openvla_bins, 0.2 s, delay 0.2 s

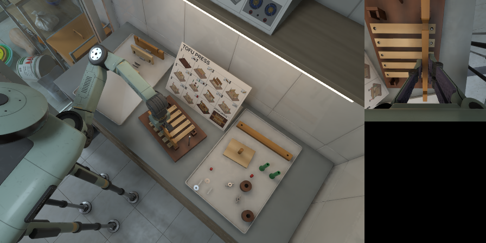R -100 28 1181, 1 40 92, -77 59 -25, 12. Base. Camera 1212, 1 -39 -92

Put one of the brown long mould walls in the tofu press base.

128 129 129 128 128 128 14 128 128 128
